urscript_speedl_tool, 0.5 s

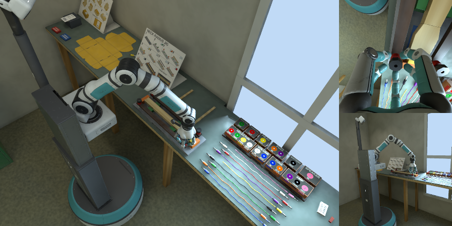R 141 1356 864, 0 100 0, 100 0 0, 44, tips 0 -30 147, 28 -9 147, 18 24 147, -18 24 146, -29 -9 146. Base. Camera 1446, 3 78 62, 100 -3 0

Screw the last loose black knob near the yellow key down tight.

speedl(in_tool([0.000, 0.000, -0.001, 0.00, 0.00, -1.98]), a=5)
rq_move(185)
set_thumb([0.000, 0.000, 0.000])
set_index([0.000, 0.000, 0.000])
set_middle([0.000, 0.000, 0.000])
set_ring([0.000, 0.000, 0.000])
set_little([0.000, 0.000, 0.000])
set_base([0.000, 0.000, 0.000])
